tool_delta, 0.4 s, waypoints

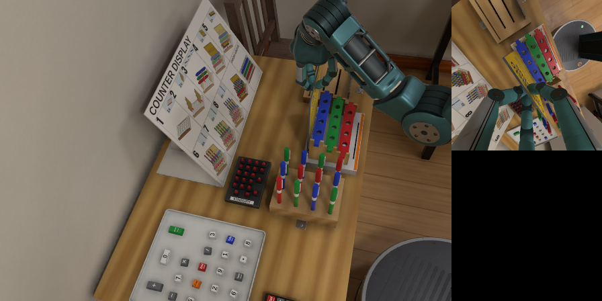R 126 721 676, 7 100 -1, 23 -3 -97, 0, tips 0 -6 151, 9 5 152, -6 3 152. Base. Camera 936, -9 82 57, 99 11 0

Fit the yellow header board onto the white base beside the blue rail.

R500500531499499499523t500521486i472484479m526485478
